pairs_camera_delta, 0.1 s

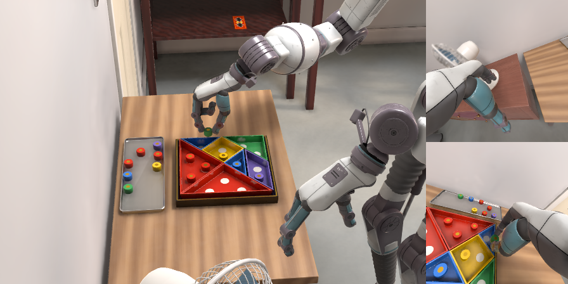R -13 -43 1798, -7 88 48, -98 -16 14, 8, tips 21 38 153, 24 77 155, 8 55 83. L 202 170 1231, 1 79 61, 91 -26 31, 119, tips 21 13 152, 30 -130 154, 6 -130 154. Base. Camera 1132, -1 -79 -61

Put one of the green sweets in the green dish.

R: position x=+60 y=+6 z=-4 rotation rx=+0.5 ry=+1.9 rz=+0.8 grip=-8 thumb thumb_x=+0 thumb_y=+5 thumb_z=-1 index index_x=+1 index_y=-5 index_z=-1 middle middle_x=+0 middle_y=+0 middle_z=+0 | L: position x=+0 y=+0 z=+0 rotation rx=+0.0 ry=+0.0 rz=+0.0 thumb thumb_x=+0 thumb_y=+0 thumb_z=+0 | base forward=+0 left=+0 turn_left=+0.0
